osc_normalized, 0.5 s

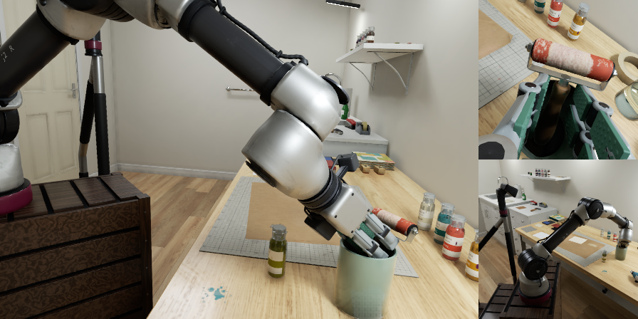R 858 449 116, 18 74 -65, 97 -23 1, 31. Camera 1115 -21 360, -78 58 -23, 58 81 4

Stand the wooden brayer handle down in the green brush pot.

[-0.014, -0.039, -0.012, -0.364, 0.088, 0.002, 0.55]
